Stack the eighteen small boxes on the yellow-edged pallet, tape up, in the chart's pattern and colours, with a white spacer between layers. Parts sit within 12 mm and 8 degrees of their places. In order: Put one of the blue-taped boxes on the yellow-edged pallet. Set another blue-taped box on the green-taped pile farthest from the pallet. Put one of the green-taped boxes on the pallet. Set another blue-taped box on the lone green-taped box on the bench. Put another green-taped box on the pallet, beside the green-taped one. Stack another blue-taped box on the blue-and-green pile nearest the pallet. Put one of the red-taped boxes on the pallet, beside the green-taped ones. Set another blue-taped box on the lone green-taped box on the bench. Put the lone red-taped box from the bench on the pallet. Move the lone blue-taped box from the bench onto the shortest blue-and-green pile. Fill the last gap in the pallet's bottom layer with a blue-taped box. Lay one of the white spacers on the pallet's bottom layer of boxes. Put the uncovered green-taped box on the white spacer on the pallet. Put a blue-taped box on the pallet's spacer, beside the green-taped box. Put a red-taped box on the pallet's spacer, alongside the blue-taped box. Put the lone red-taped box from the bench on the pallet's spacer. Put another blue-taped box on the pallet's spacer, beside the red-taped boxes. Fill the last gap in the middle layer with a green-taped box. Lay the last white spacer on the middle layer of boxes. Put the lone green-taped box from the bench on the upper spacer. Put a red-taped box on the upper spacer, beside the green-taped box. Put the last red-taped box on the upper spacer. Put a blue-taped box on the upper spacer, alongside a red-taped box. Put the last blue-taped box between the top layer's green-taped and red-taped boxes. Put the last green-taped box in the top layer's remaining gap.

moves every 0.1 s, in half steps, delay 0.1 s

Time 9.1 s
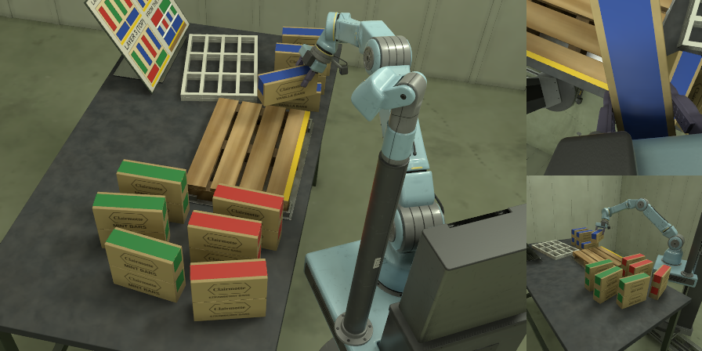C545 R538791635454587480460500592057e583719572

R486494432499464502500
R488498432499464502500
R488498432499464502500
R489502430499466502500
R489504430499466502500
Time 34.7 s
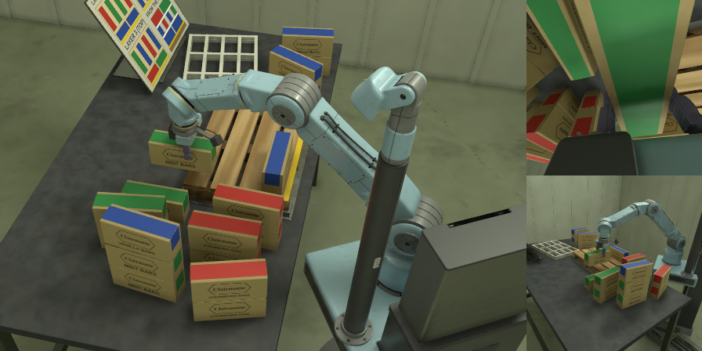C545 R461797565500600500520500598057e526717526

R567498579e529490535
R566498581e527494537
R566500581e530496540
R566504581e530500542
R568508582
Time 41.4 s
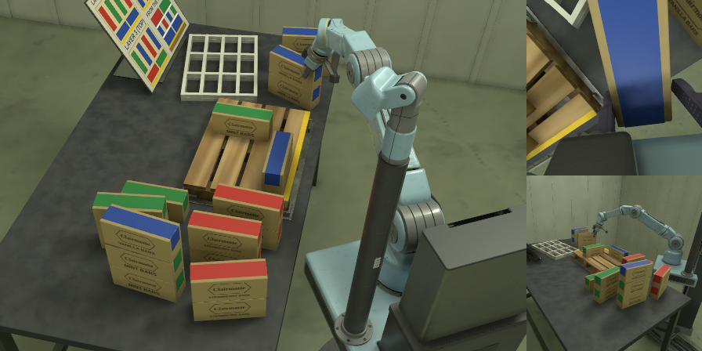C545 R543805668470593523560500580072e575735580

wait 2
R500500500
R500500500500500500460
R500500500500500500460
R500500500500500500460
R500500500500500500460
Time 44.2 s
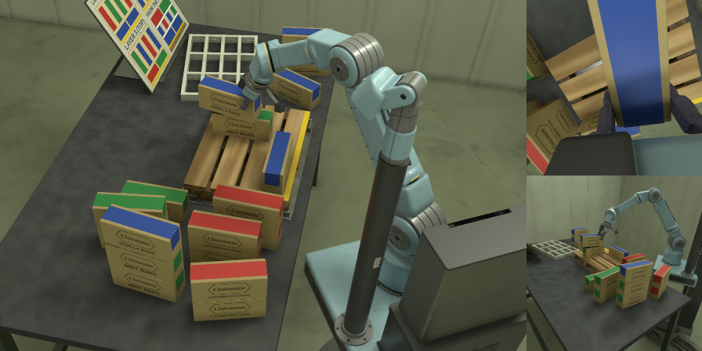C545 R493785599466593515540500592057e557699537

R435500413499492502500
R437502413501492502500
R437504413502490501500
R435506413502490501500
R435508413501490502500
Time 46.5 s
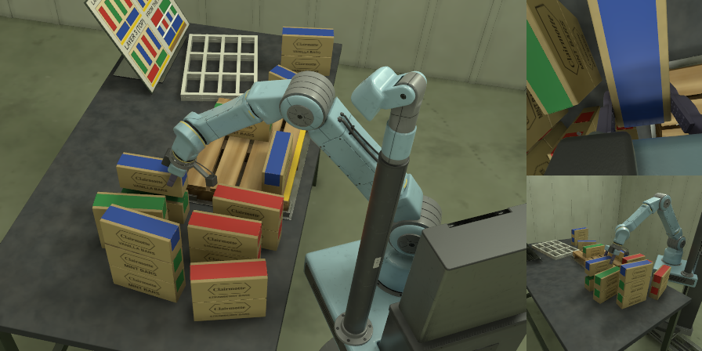C545 R449799539463593507519500598057e531706511

R500520500
R500526500
R500522500
R502514499
hold
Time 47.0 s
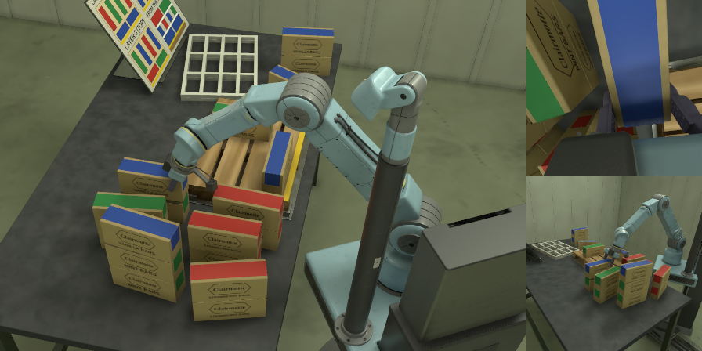C545 R449805539463593507519500598057e529708512

R500498500
hold
R500500500500500500515
R500500500
hold
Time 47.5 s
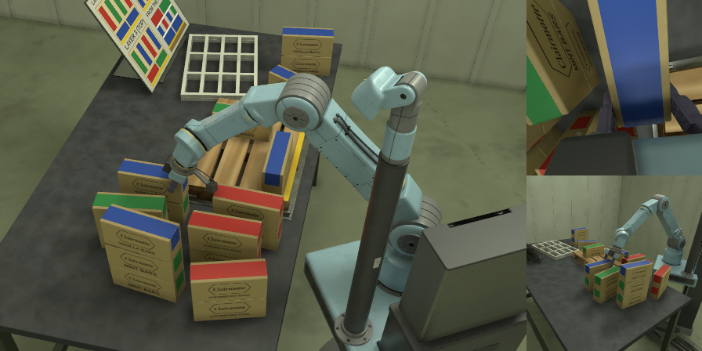C545 R449805539463593507519500598065e529708512

hold
R500498500
R499482496
R498460493
R496434493
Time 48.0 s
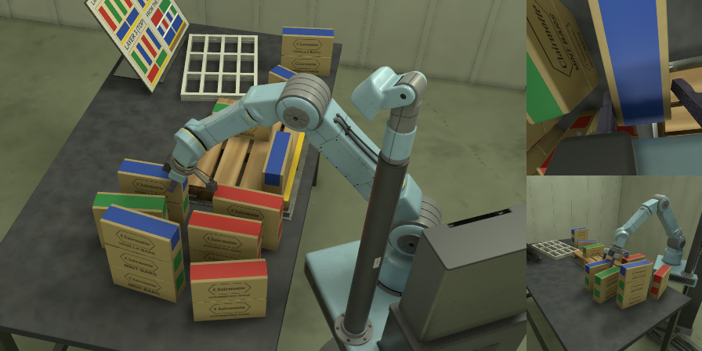C545 R449803539463593507519500598072e529708511

R492420491501498498500
R471426471500496494500
R448448448498492487500
R436472434496488484500
R432488431499488483500
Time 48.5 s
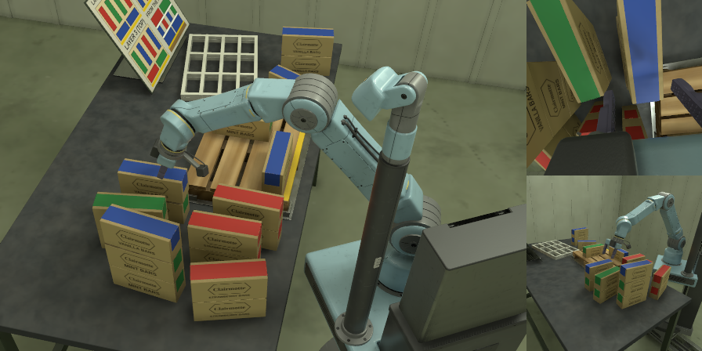C545 R443786532468594505516500599072e531705505

R429506428499488483500
R432520431498488485500
R450532448499492489500
R470536468500494494500
R485526485499496496500
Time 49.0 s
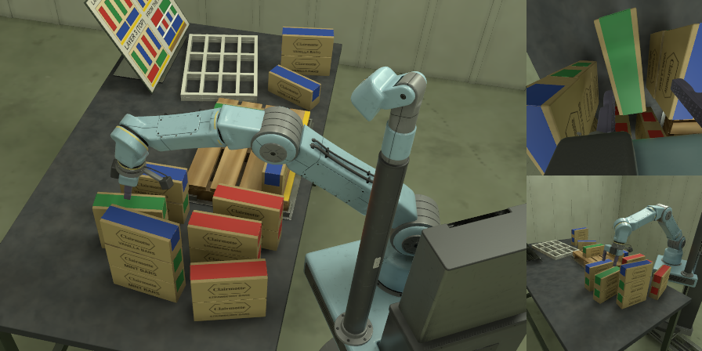C545 R426788514481598501506500600072e515722499

hold
hold
hold
hold
R498518499500502500500
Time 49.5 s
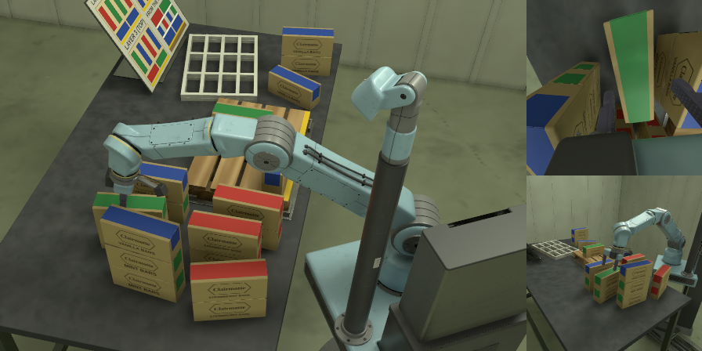C545 R424791512483599501504500600072e512726499

R496538499
R498550501
R501548502
R501540504
R500532506
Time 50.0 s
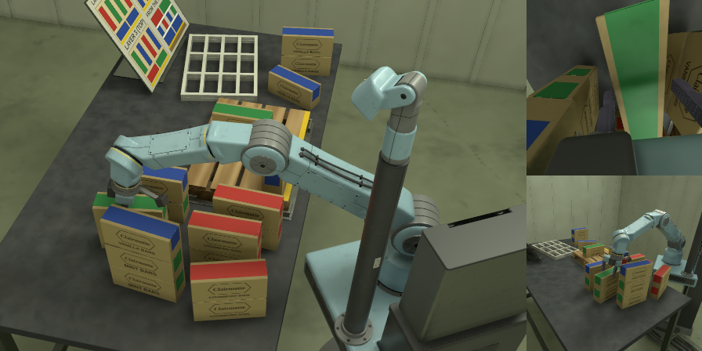C545 R424801513483599501505500600072e510729499

R500518506
hold
hold
R501500502500500500460
R502500501500500500460
R500500500500502500460
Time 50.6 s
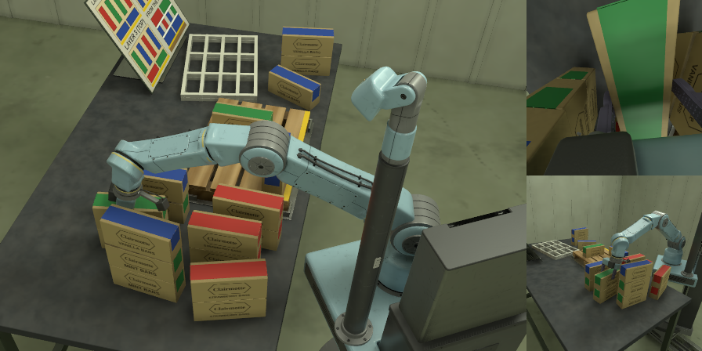C545 R424805513483599501505500600068e510730500

R500500500500502500460
R500500500500500500490
R500500500502500501490
R500484500502500501490
R498458499
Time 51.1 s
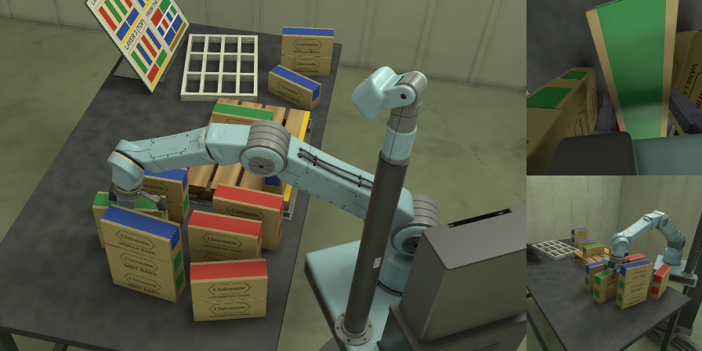C545 R424805514483599501506500600057e510730500

R503426505
R515406515
R528404533500502500500
R542418549e538448513
R551438562500504500500
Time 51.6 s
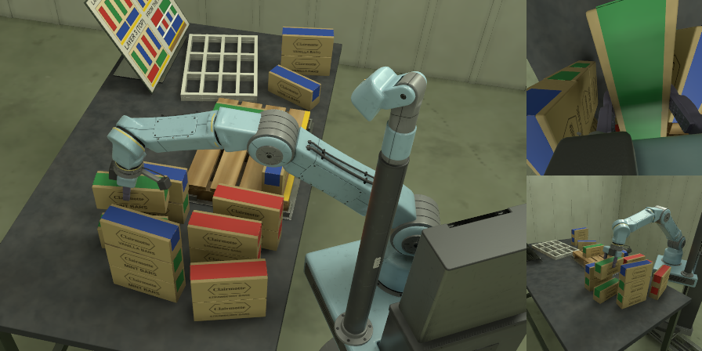C545 R427786517483598501506500600057e515722501

R559450569500504500500
R565462577500504500500
R567472578500504500500
R567482578500506500500
R569490580
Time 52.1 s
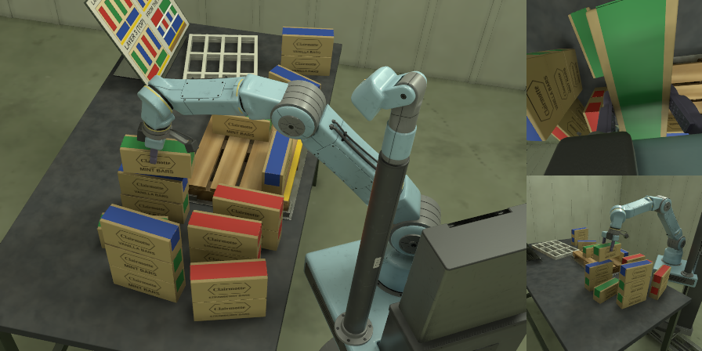C545 R443774536482598501510501600057e528709508

R569496580502504499500
R569502580502506499500
R567510578500506500500
R569518580500504500500
R567524579501504498500
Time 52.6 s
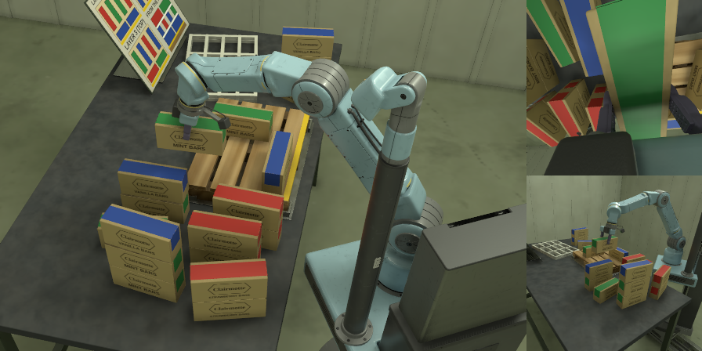C545 R462774558482598502515500599057e539702517

R566530575501504498500
R561542570502504501500
R560552567502506501500
R553564561e500516535
R542576549
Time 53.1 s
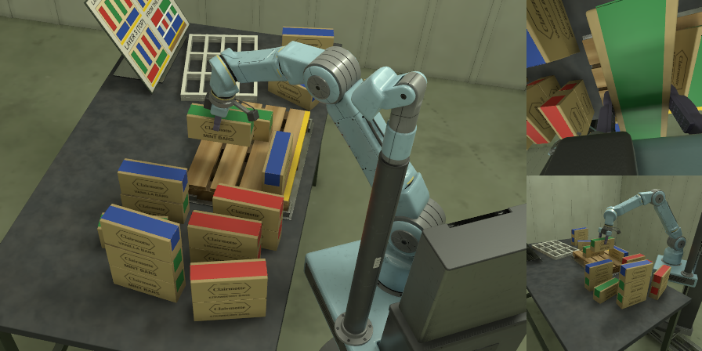C545 R480787580483598503519500598057e544703530

R530576534500502500500
R517568520
R507546506
R502520501502500499500
hold
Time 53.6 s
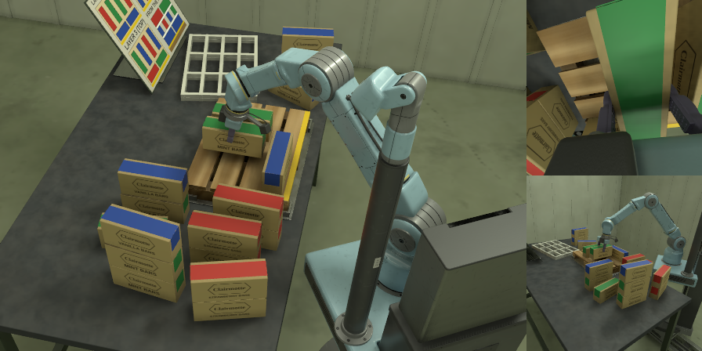C545 R486804587483598503520501598057e542708537

hold
hold
hold
R504502499
R509506498
R506506500
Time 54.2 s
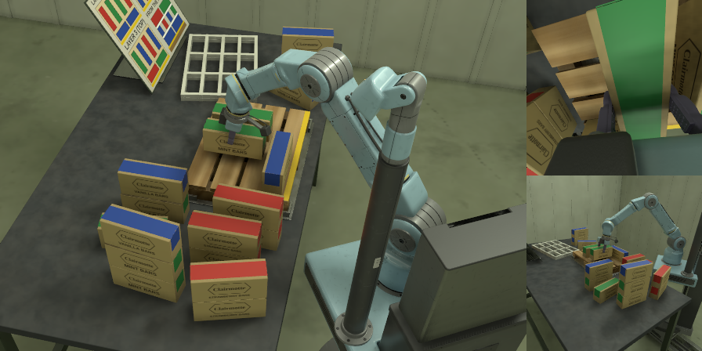C545 R487805586483599503520500598057e542708536

R502500501
hold
hold
R500506500
R500514500
R500518500
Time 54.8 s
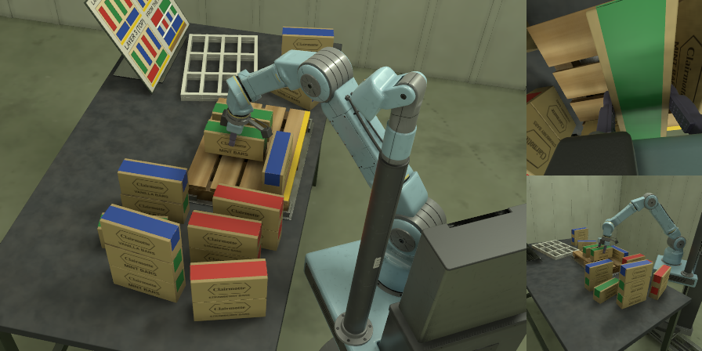C545 R487807586483598503520500598057e542708537

R500516500
hold
R502500499
hold
hold
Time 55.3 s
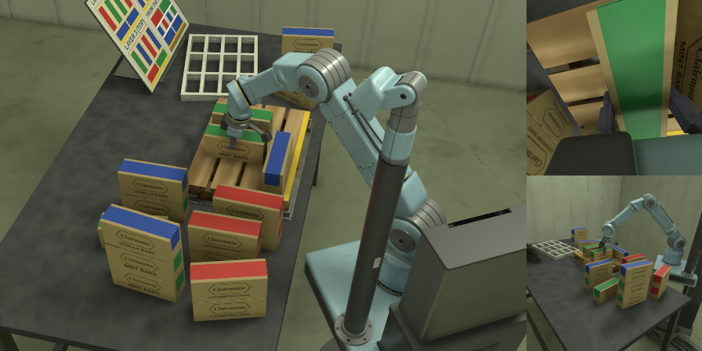C545 R487810586483598503520500598057e541710538

R500500500500500500515
hold
hold
hold
R500498500
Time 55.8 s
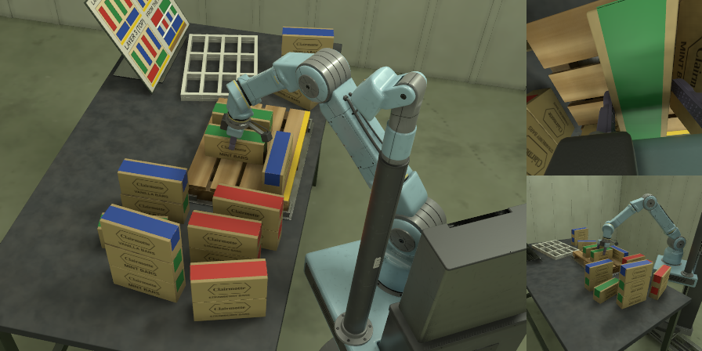C545 R487809586483598503520500598072e541710538

R499480498
R499454496500502500500
R502430499501506502500
R505420505501510504500
R514434516500520506500
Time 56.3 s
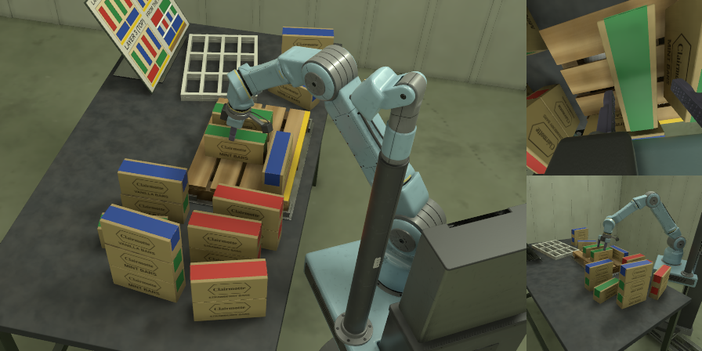C545 R488796586481598505524500597072e546704533

R522458525502532509500
R525478530504536509500
R524482532505536510500
R526488532507536510500
R528490533507536510500
